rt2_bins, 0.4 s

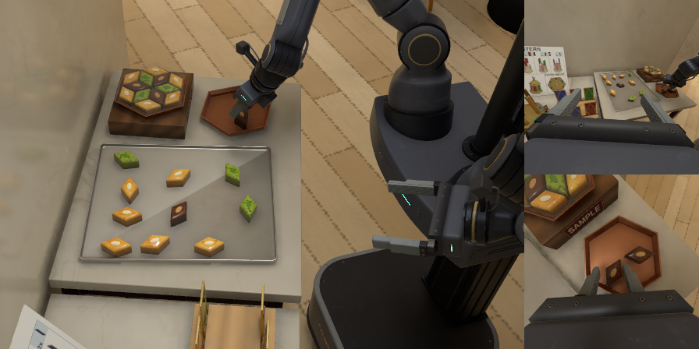R 438 -314 54, 26 -37 -89, -83 -56 0, 43. L 368 257 305, 76 -57 -29, -59 -80 2, 110. Base. Camera 806 818 1104, -25 -63 -73, -95 30 6

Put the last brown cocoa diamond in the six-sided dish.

0 162 169 147 127 127 180 151 128 128 128 128 128 128 0 128 128 128
